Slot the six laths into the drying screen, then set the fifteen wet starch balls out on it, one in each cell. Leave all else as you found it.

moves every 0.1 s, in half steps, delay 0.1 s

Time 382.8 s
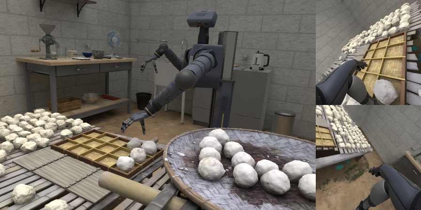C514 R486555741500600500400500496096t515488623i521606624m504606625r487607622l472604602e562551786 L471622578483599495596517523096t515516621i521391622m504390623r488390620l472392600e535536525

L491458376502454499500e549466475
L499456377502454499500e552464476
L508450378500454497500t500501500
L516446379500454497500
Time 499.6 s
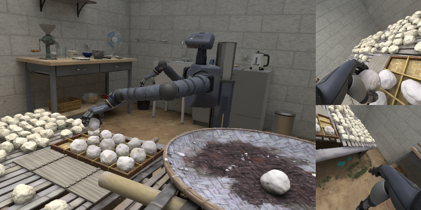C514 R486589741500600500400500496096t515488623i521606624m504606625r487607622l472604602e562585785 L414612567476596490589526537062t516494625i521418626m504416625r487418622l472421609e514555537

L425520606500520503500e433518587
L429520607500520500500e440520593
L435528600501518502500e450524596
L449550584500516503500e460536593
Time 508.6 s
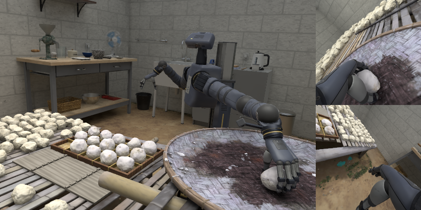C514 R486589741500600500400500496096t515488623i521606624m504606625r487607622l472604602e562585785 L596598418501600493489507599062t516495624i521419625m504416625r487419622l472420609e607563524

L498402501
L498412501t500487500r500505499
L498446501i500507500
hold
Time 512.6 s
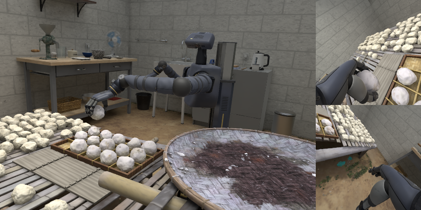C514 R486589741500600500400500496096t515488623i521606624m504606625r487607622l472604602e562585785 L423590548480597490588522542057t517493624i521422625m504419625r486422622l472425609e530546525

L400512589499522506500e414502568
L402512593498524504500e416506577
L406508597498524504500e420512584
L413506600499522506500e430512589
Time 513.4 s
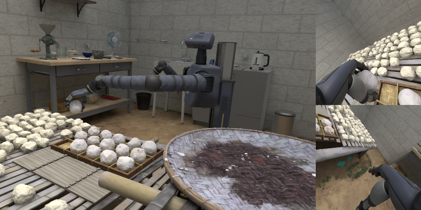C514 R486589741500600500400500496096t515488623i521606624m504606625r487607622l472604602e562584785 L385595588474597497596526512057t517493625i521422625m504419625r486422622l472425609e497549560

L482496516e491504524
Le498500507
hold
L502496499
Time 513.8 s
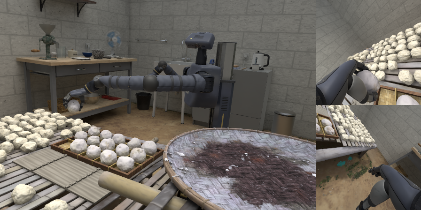C514 R486589741500600500400500496096t515488623i521606624m504606625r487607622l472604602e563585785 L381596592473596497596527510057t517493625i521422625m504419625r486422622l472425609e494551567

hold
hold
L502498499 B504500502
B514500511
L499500498 B525500520
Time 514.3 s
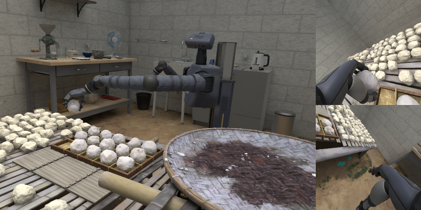C514 R486589741500600500400500496096t515488623i521606624m504606625r487607622l472604602e562584785 L381595591472596497596528510057t517493625i521422625m504419625r486422622l472425609e493551567

B526501523
B515500515
hold
hold
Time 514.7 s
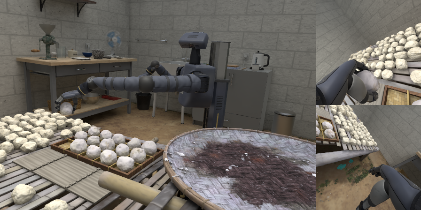C514 R471589734501600500400501490096t515488623i521606624m504606625r487607622l472604602e546584783 L375597579474596495595527516057t516493625i521422625m504420625r486422622l472425609e489551562

hold
R496502498
hold
hold
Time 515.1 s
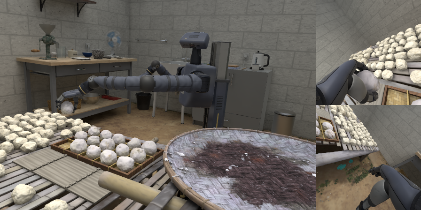C514 R473589735500600500400500490096t515488623i521606624m504606625r487607622l472604602e547584783 L376596580473596495595528515057t517493625i521422625m504420625r486422622l472425609e489551562

hold
hold
hold
hold
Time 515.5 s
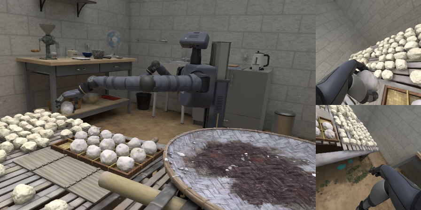C514 R473589735500600500400500491096t515488623i521606624m504606625r487607622l472604602e547584783 L376596581473596495595528515057t517493625i521422625m504420625r486422622l472425609e489551562

R500506500e500506500 L501504502e500506500
R500520500e500520500 L500518500e500520500
R500536500e500536500 L500534500e500534500
R500548500e502548499 L500546500e500544500
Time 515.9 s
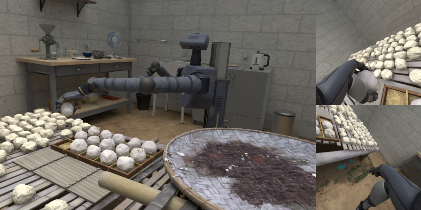C514 R473592735500600500400500491096t515488623i521606624m504606625r487607622l472604602e547586783 L376599580473596495595528515057t517493625i521422625m504420625r486422622l472425609e489553562

R502554499e505554497 L501552502e500550500
R503548501e503546498 L502546499e500546500
R500540500e500540500 L502538499e502540499
R500536500e498538501 L500534500e500536500
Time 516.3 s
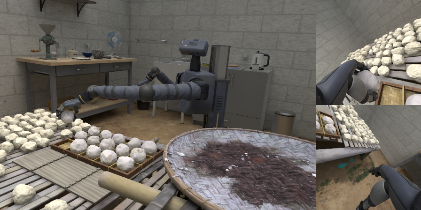C514 R473603735500600500400500491096t515488623i521606624m504606625r487607622l472604602e547597783 L376610580473596495595528515057t517493625i521422625m504420625r486422622l472425609e489563562

R500538500e500540500 L501538502e500538500
R501538502e500538500 L500536500e500538500
R501528502e495530503 L502524499e502534499
R502512499e493514505 L500508500
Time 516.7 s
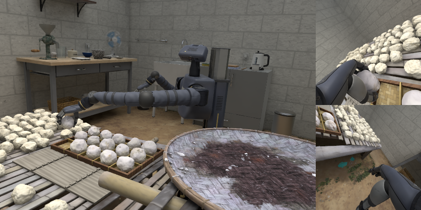C514 R473611735500600500400500490096t515488623i521606624m504606625r487607622l472604602e547605783 L376618580473596495595528515057t517493625i521422625m504420625r486422622l472425609e489571562

hold
hold
hold
hold
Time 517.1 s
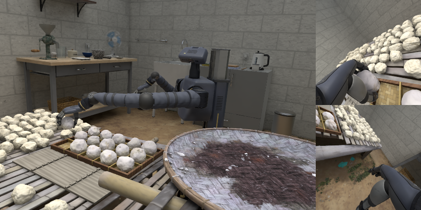C514 R473612735500600500400500491096t515488623i521606624m504606625r487607622l472604602e546607783 L376618580473596495595528515057t517493625i521422625m504420625r486422622l472425609e489574562

L502516499
L503534498
L503556498
L502568499
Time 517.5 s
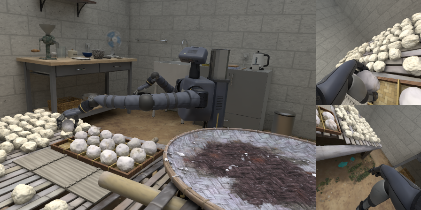C514 R473612735500600500400500490096t515488623i521606624m504606625r487607622l472604602e547607783 L376624580473596495595528515057t517493625i521422625m504420625r486422622l472425609e489576562

L500576500
L500574500
L501560502e496528515
L500546500e496520515
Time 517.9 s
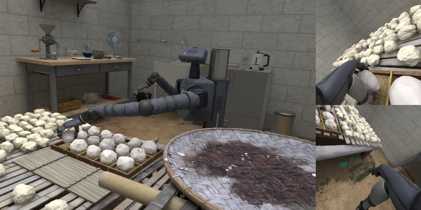C514 R473612735500600500400500491096t515488623i521606624m504606625r487607622l472604602e547607783 L376640580473596495595527515057t517493625i521422625m504420625r486422622l472425609e489584564

L500532500e496516512
L502526499e498514508
L502514499
hold
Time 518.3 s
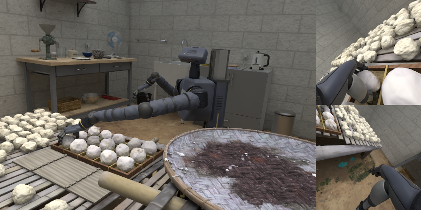C514 R473612735500600500400500491096t515488623i521606624m504606625r487607622l472604602e546607783 L376647580473596495595528515057t517492624i521422625m504420625r486422622l472425609e488588567

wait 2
Lt499490500i500503500m500502500r501501500l500497500
L497496499t499503501i500490502m500490501r501489501l500487499
L497476499t499517499i500479500m500478500r501475500l500478496
L499450498501500502500t499519498i500476498m500478499l499475492
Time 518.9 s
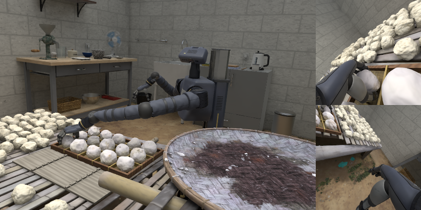C514 R473612735500600500400500491096t515488623i521606624m504606625r487607622l472604602e547607783 L376646580473596495595527515063t516493625i521416627m504414626r487416623l472417609e488588567

L500420500t499519497i500482497m500481498r500483498l501484494
L504404499t500510498i500490498m500491499r500490498l500490495
L518398502e514438461
L537404501r500497499
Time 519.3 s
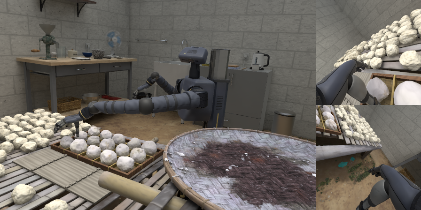C514 R473612735500600500400500491096t515488623i521606624m504606625r487607622l472604602e547607783 L376629580472596496595528515096t515514622i521393624m504392625r487393621l472395602e489581563

L566426504
R500500500 L589450507
L597462506e554470427
L591468508
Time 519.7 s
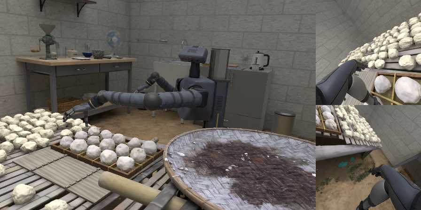C514 R473612735500600500400500490096t515488623i521606624m504606625r487607622l472604602e547607783 L392614581472596496595529515096t515514622i521393624m504391625r487391620l472396602e497571548

L572478506
L549484505
L526494502
hold
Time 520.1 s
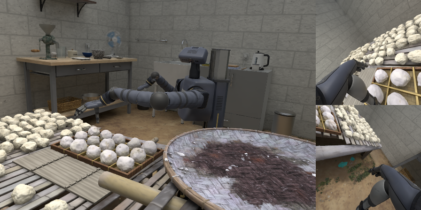C514 R473611735500600500400500491096t515488623i521606624m504606625r487607622l472604602e546607783 L405609582472596496595528515096t515514622i521393624m504391625r487391620l472396602e506567538

hold
hold
hold
hold
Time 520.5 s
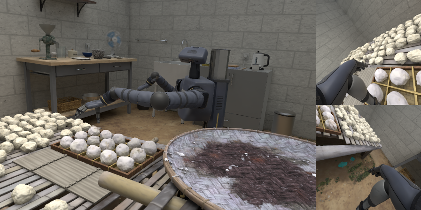C514 R473612735500600500400500491096t515488623i521606624m504606625r487607622l472604602e546607783 L406609582472596496595528515096t515514622i521393624m504391625r487391620l472396602e506567538

hold
hold
hold
hold
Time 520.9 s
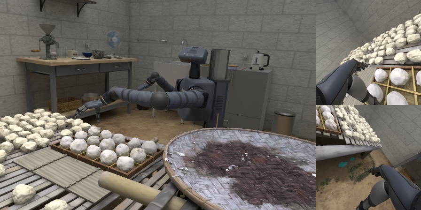C514 R473612735500600500400500491096t515488623i521606624m504606625r487607622l472604602e546607783 L406609582472596496595528515096t515514622i521393624m504391625r487391620l472396602e506567538

done
